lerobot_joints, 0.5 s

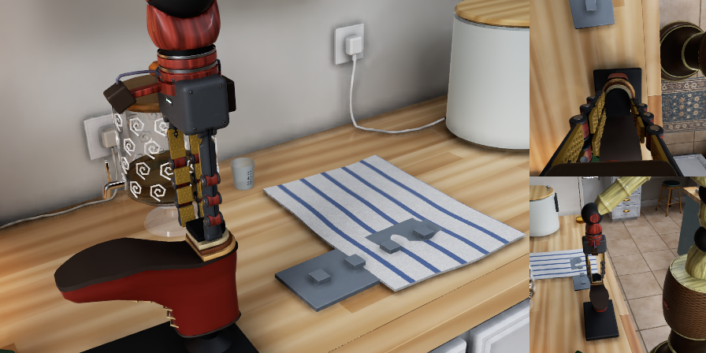R joints -3 7 21 97 0 54 98, 565 24 210, 0 0 -100, -100 10 0, 37. Torso joints 284. Camera -60 331 589, 76 -48 -43, -55 -83 -5
{"j1.pos": -2.6, "j2.pos": 7.3, "j3.pos": 21.2, "j4.pos": 97.5, "j5.pos": -0.2, "j6.pos": 53.8, "j7.pos": 98.1, "grip.pos": 28, "t1.pos": 284.3}

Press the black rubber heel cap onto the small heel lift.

{"j1.pos": -2.5, "j2.pos": 7.9, "j3.pos": 21.9, "j4.pos": 97.6, "j5.pos": -0.2, "j6.pos": 52.4, "j7.pos": 98.0, "grip.pos": 18, "t1.pos": 284.2}
